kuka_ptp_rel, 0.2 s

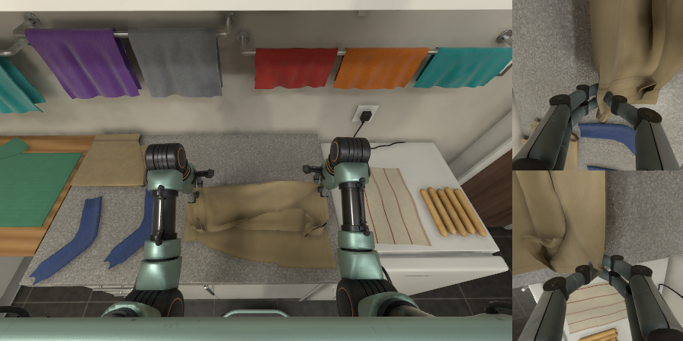R joints 12 -4 102 -2 -102 2, 519 -208 271, 21 4 -98, 98 -5 21, 0, tips 0 -7 145, 12 7 145, -12 6 147. L joints 9 -8 105 -5 -101 1, 508 190 273, 24 -5 -97, -97 -4 -23, 1, tips 0 16 144, 12 -2 146, -12 -3 146. Torso joints 917. Base. Head 0 54. Camera 127 0 909, 58 0 -81, 0 -100 0

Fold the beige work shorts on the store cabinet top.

R: PTP_REL {A1 -2.04, A2 -0.30, A3 7.55, A4 0.10, A5 0.09, A6 1.18}
L: PTP_REL {A1 0.28, A2 0.08, A3 4.60, A4 1.26, A5 -0.29, A6 -2.41}
L: GRIP(0.0)
